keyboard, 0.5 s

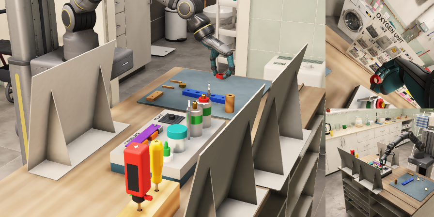R 169 483 1404, 0 100 0, 80 0 -60, 23, tips 12 21 105, 20 56 106, 5 57 105. Base. Camera 689, -1 39 92, 100 1 0

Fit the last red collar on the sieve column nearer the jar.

> a63 f5 s84 e15 x15
